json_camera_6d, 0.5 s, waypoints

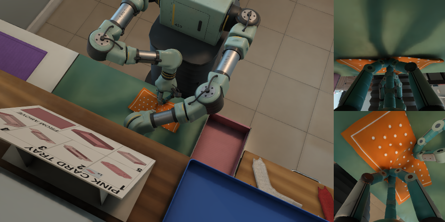R -21 -45 1294, -17 69 71, -98 -7 -17, 0, tips 0 -7 147, 8 3 147, -1 8 146. L -65 33 1259, 19 -8 98, -98 5 19, 0, tips 0 6 147, 2 -7 147, -6 -1 148. Base. Camera 1191, 3 -39 -92
{"right": {"position": [-0.021, -0.045, 1.294], "rotation": [0.066, 0.725, -0.686, -0.984, -0.069, -0.167], "gripper": 0.000, "thumb": [0.000, -0.007, 0.147], "index": [0.008, 0.003, 0.147], "middle": [-0.001, 0.008, 0.146]}, "left": {"position": [-0.065, 0.033, 1.259], "rotation": [0.064, 0.996, 0.066, -0.980, 0.050, 0.192], "gripper": 0.000, "thumb": [0.000, 0.006, 0.147], "index": [0.002, -0.007, 0.147], "middle": [-0.006, -0.001, 0.148]}, "base": [0.000, 0.000, 0.000]}

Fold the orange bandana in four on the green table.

{"right": {"position": [-0.021, -0.052, 1.281], "rotation": [0.067, 0.731, -0.679, -0.984, -0.065, -0.167], "gripper": 0.020, "thumb": [0.000, 0.011, 0.136], "index": [-0.013, -0.008, 0.131], "middle": [0.014, -0.008, 0.131]}, "left": {"position": [-0.064, 0.028, 1.245], "rotation": [0.066, 0.996, 0.062, -0.980, 0.053, 0.193], "gripper": 0.036, "thumb": [0.000, -0.019, 0.130], "index": [-0.026, 0.015, 0.120], "middle": [0.027, 0.016, 0.119]}, "base": [0.000, 0.000, 0.000]}
